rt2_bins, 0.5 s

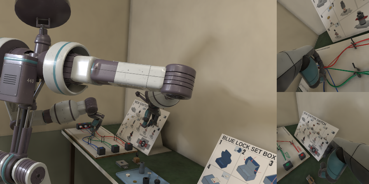R 482 -390 1006, -3 32 -95, 99 -13 -8, 9, tips 24 37 133, 26 79 135, 9 54 93. L 630 65 856, 2 26 -97, -99 -10 -5, 0, tips 25 -47 133, 28 -65 135, 9 -56 79. Base. Camera -975 -980 1481, 90 41 -17, 42 -91 6

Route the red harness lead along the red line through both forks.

0 128 128 128 128 128 128 235 128 128 128 128 128 128 128 128 128 133 120 135 115 127 113 255 128 128 128 128 128 128 128 128 128 128 128 128
